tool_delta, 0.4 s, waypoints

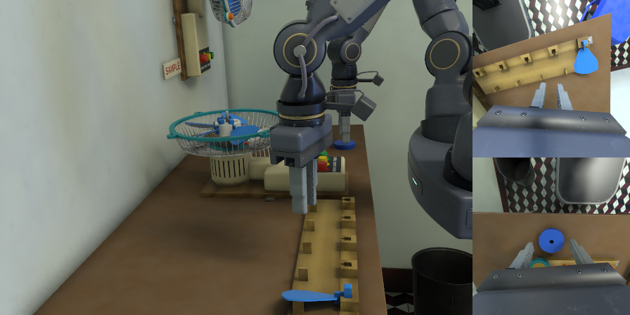R 267 370 1255, 0 100 0, -11 0 -99, 73. L 79 290 650, 0 100 1, -54 0 -84, 22. Base. Camera 407, -2 31 95, 100 8 0

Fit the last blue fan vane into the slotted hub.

R500500500 L587575553500500459500 B500500500
